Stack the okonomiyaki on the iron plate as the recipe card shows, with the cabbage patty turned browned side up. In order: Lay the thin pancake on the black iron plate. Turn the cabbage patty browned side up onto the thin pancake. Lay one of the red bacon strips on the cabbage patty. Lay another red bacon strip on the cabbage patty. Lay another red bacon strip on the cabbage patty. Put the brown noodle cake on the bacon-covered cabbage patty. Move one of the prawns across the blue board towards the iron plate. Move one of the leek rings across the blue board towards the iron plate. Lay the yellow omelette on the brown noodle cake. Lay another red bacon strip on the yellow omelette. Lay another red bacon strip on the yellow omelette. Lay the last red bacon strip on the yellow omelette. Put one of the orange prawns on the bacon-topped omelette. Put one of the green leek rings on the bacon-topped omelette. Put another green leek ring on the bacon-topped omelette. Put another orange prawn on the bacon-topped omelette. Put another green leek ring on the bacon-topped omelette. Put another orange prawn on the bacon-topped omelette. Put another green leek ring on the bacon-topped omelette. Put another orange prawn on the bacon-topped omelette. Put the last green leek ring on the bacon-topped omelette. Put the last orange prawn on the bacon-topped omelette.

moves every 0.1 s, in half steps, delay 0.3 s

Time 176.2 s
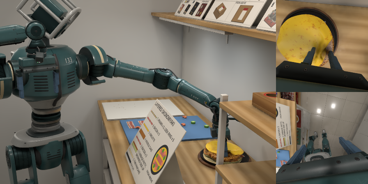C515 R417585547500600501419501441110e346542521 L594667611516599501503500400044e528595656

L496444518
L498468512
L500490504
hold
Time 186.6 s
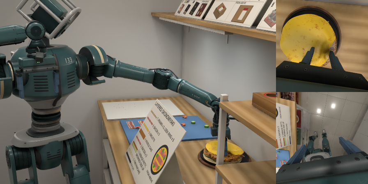C515 R417585547500600501419501441110e346542521 L593667613512599500503500400056e528595655

L500496498
L500472504
L498446510
L498436518
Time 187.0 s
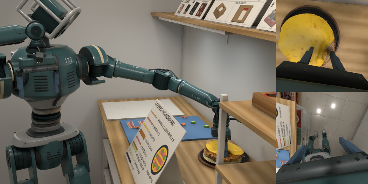C515 R417585547500600501419501441110e346542521 L593667612512599501503500400056e528595655

L496444520
L498468512
hold
hold
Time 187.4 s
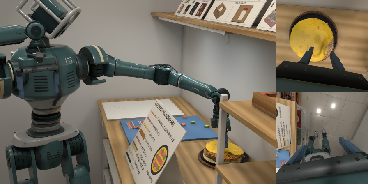C515 R417585547500600501419501441110e346542521 L593655615513599500503500400056e529590662

hold
hold
hold
hold
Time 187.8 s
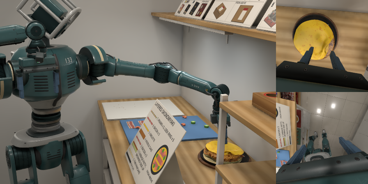C515 R417585547500600501419501441110e346542521 L593654615512599500503500400056e529589662

hold
hold
hold
hold
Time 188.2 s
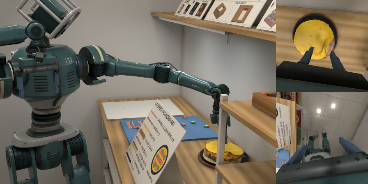C515 R417585547500600501419501441110e346542521 L593654615512599500503500400056e529589662

hold
hold
hold
hold
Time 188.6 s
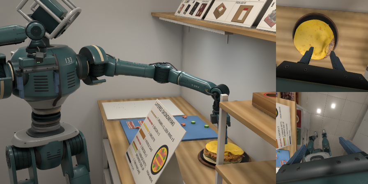C515 R417585547500600501419501441110e346542521 L593654615512599500503500400056e529589662

hold
hold
hold
hold
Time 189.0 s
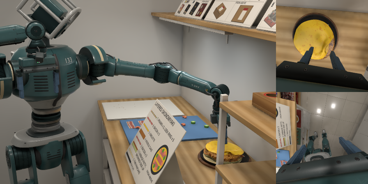C515 R417585547500600501419501441110e346542521 L593654615512599500503500400056e529589662

hold
hold
hold
hold
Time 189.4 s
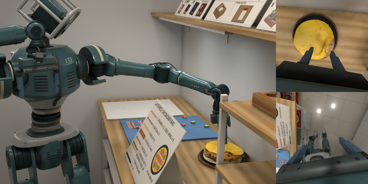C515 R417585547500600501419501441110e346542521 L593654615512599500503500400056e529589662

hold
hold
hold
L500512496500500500490
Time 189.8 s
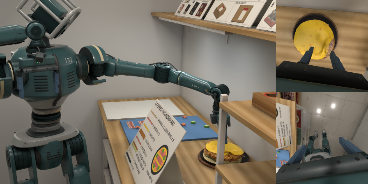C515 R417585547500600501419501441110e346542521 L593654615512599500503500400056e529589662

L502524492500500500479
L502534492
L500538492500500500492
L500536494
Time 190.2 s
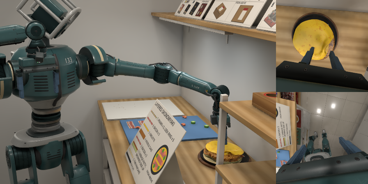C515 R417585547500600501419501441110e346542521 L593656615512599500503500400042e529590661

L500534498
L500528500
L500518500
L500508500
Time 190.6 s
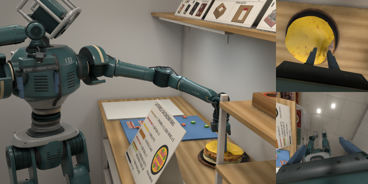C515 R417585547500600501419501441110e346542521 L593664613512599501503500400034e528594658

L500502500
hold
L500500500500500500490
L500500500500500500490
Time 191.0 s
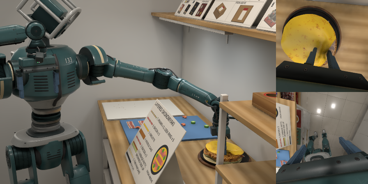C515 R417585547500600501419501441110e346542521 L593667613512599500503500400034e528595657

L500500500500500500490
L500500500500500500490
L500502500500500500490
L500502500500500500490
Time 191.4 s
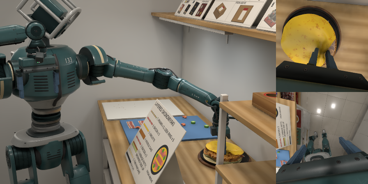C515 R417585547500600501419501441110e346542521 L593667613512599500503500400024e528595657

hold
L500500500500500500492
L500500500500500500493
L502500500500500500495
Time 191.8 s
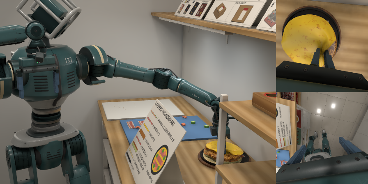C515 R417585547500600501419501441110e346542521 L593667613512599500503500400014e528595657

hold
L500502500
hold
hold
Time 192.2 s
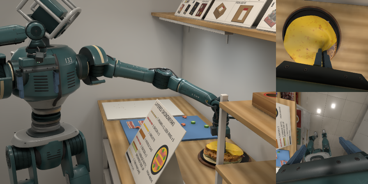C515 R417585547500600501419501441110e346542521 L593667613512599500503500400003e528595657

hold
hold
hold
hold
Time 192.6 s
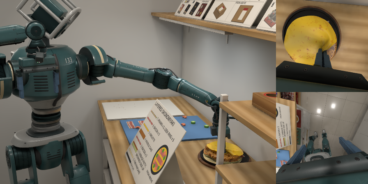C515 R417585547500600501419501441110e346542521 L593667613512599500503500400003e528595657

hold
L500486496
L498470494
L498466494
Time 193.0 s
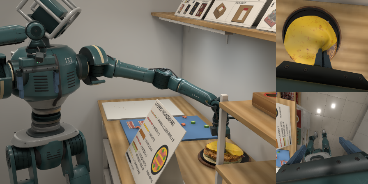C515 R417585547500600501419501441110e346542521 L593667613512599500503500400003e528595657

L498468494
L498480496
hold
hold
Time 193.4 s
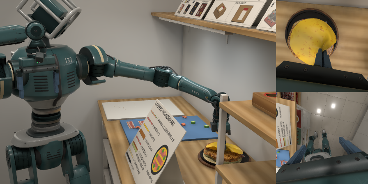C515 R417585547500600501419501441110e346542521 L593660612512599500503500400003e528592658

hold
L500500500
hold
hold
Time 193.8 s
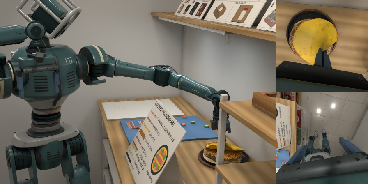C515 R417585547500600501419501441110e346542521 L593659612512599500503500400003e528592658

hold
hold
hold
hold
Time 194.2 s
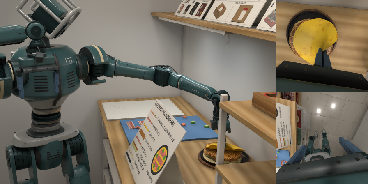C515 R417585547500600501419501441110e346542521 L593659612512599500503500400003e528592658

hold
hold
hold
hold
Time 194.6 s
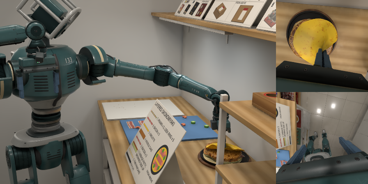C515 R417585547500600501419501441110e346542521 L593659612512599500503500400003e528592658

hold
hold
hold
hold
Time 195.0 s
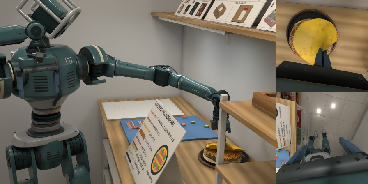C515 R417585547500600501419501441110e346542521 L593659612512599500503500400003e528592658

hold
hold
hold
hold
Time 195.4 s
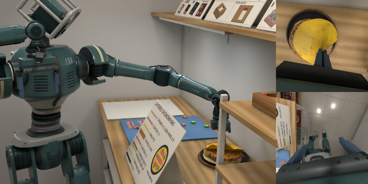C515 R417585547500600501419501441110e346542521 L593659612512599500503500400003e528592658

hold
hold
hold
L500502506
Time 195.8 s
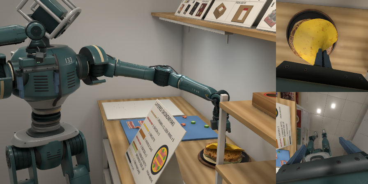C515 R417585547500600501419501441110e346542521 L593659612512599500503500400003e528592658

L498504510
L498504512
L498504512500500500540
L498502508500500500540
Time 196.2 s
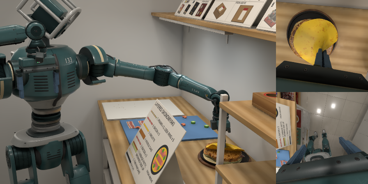C515 R417585547500600501419501441110e346542521 L592660613512599500503500400003e528592659

L500502502500500500537
hold
L500500500
hold
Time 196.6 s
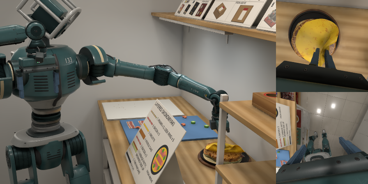C515 R417585547500600501419501441110e346542521 L592660615512599500503500400027e528592661

hold
hold
hold
hold
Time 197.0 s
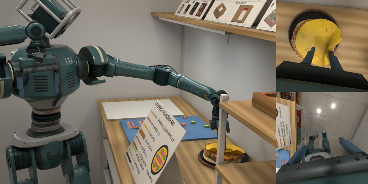C515 R417585547500600501419501441110e346542521 L592660615512599500503500400046e528592661

hold
hold
hold
L500498500
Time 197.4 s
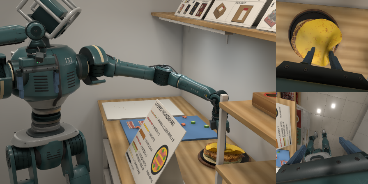C515 R417585547500600501419501441110e346542521 L592660615512599500503500400046e528592661

L498484504
L498470510
L498466512
L498470510
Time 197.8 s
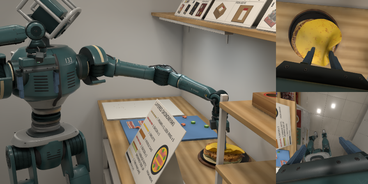C515 R417585547500600501419501441110e346542521 L592659615512599500503500400046e528591662

L498482504
hold
L500500500
hold
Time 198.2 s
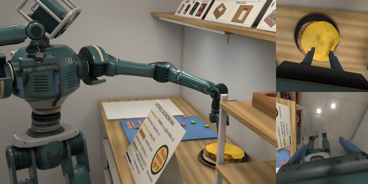C515 R417585547500600501419501441110e346542521 L592653617512599500503500400046e528589665

hold
hold
hold
hold
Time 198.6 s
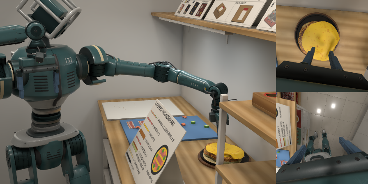C515 R417585547500600501419501441110e346542521 L592653617512599500503500400046e528589665

hold
hold
hold
hold
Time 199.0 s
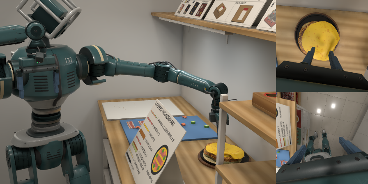C515 R417585547500600501419501441110e346542521 L592653617512599500503500400046e528589665

hold
hold
hold
hold
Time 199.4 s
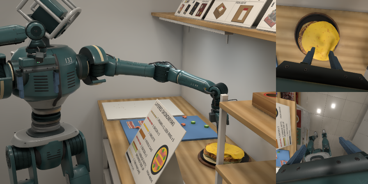C515 R417585547500600501419501441110e346542521 L592653617512599500503500400046e528589665

hold
hold
hold
hold
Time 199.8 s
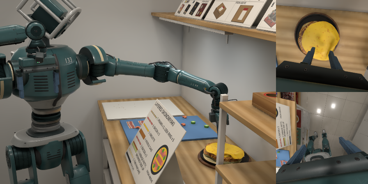C515 R417585547500600501419501441110e346542521 L592653617512599500503500400046e528589665

hold
hold
hold
hold
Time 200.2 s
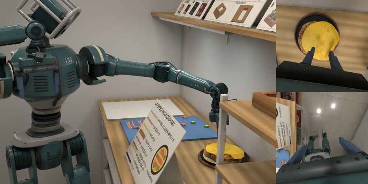C515 R417585547500600501419501441110e346542521 L592653617512599500503500400046e528589665

hold
hold
L500518484500512500500
L502534468500524500500
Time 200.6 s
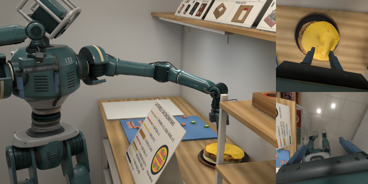C515 R417585547500600501419501441110e346542521 L592653617512599500503500400046e528589665

L502544462500528500500
L500544468500524500500
L500540482500514500500
L502534498500506500500
